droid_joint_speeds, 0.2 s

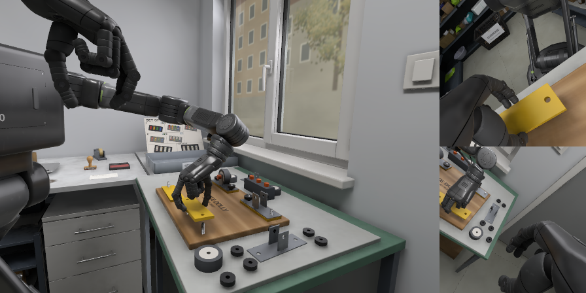R joints -23 132 43 121 112 -43 24, 416 -158 347, 0 0 -100, 82 58 0, 37, tips 15 21 124, 24 72 125, 6 73 125, -10 40 66, -22 39 59. L joints 81 28 -90 68 118 -90 -106, 467 130 86, 0 0 -100, 81 59 0, 46, tips 15 -16 124, 24 -77 126, 7 -77 125, -10 -42 57, -22 -41 52. Torso joints 275. Base. Camera 642 -439 335, -18 97 -15, 98 19 2

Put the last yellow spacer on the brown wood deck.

[0.00, 0.00, 0.00, 0.00, 0.00, 0.00, 0.00, 0.62, 0.000, 0.000, 0.000, 0.000, 0.000, 0.000, 0.000, 0.000, 0.000, 0.000, 0.000, 0.000, 0.000, 0.000, 0.000, -0.02, -0.06, -0.04, -0.07, -0.04, -0.02, 0.02, 0.68, 0.000, 0.000, 0.000, 0.000, 0.000, 0.000, 0.000, 0.000, 0.000, 0.000, 0.000, 0.000, 0.000, 0.000, 0.000, 0.000, 0.000, 0.000, 0.00]
